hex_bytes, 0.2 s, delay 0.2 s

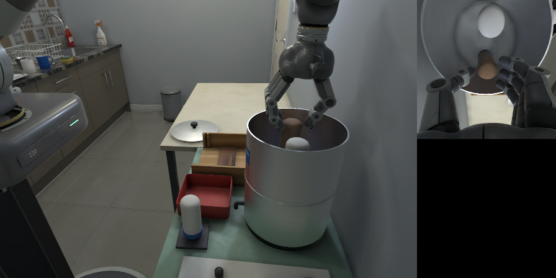R 195 263 561, -7 100 1, -99 -7 13, 54, tips 0 -38 176, 30 34 177, 0 39 178, -30 34 177. Base. Camera 547, -2 49 87, 100 4 0

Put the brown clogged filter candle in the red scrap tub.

8008057CA8077B1C7EA8B80080080080080080080080080080080180D800800800
